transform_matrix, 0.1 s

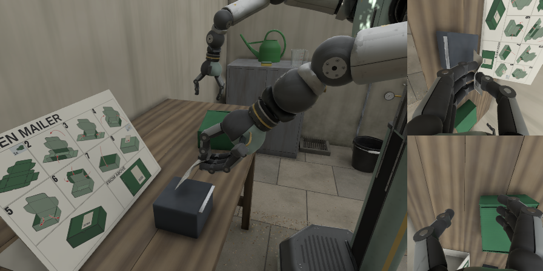R 673 -126 146, 14 1 -99, -99 -5 -14, 82, tips 0 -50 145, 23 49 147, 0 49 147, -23 49 147. L 545 485 175, 70 -7 -71, 71 -7 70, 0, tips 0 9 144, 23 -4 146, 0 -7 147, -23 -2 146. Base. Camera 441 958 460, 21 -88 -43, -97 -22 -1
right matrix: 0.051 -0.989 0.135 0.673 -0.999 -0.050 0.012 -0.126 -0.005 -0.136 -0.991 0.146; gripper: 0.082; thumb: 0.000 -0.050 0.145; index: 0.023 0.049 0.147; middle: 0.000 0.049 0.147; ring: -0.023 0.049 0.147
left matrix: 0.103 0.706 0.701 0.545 0.995 -0.072 -0.073 0.485 -0.001 0.705 -0.710 0.175; gripper: 0.000; thumb: 0.000 0.009 0.144; index: 0.023 -0.004 0.146; middle: 0.000 -0.007 0.147; ring: -0.023 -0.002 0.146
base: 0.000 0.000 0.000

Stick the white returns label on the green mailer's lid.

right matrix: 0.052 -0.989 0.135 0.673 -0.999 -0.050 0.013 -0.127 -0.006 -0.136 -0.991 0.146; thumb: 0.000 -0.051 0.145
left matrix: 0.086 0.708 0.701 0.547 0.996 -0.059 -0.062 0.431 -0.002 0.704 -0.710 0.175; thumb: 0.000 0.007 0.143; index: 0.023 -0.004 0.145; middle: 0.000 -0.004 0.145; ring: -0.023 -0.001 0.146
